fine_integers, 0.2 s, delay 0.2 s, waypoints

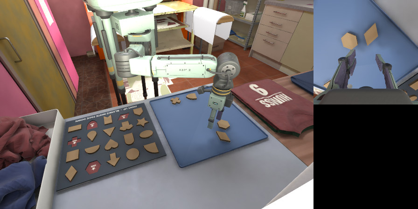R 793 52 64, 0 0 -100, 44 -90 0, 54. Base. Camera 1099 -360 558, -68 34 -65, 49 87 -5
79329,5197,6402,30613,7015,-46,5440,0,0,0

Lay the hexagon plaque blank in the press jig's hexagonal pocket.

80373,11256,4681,30093,9110,0,5439,0,-59,0
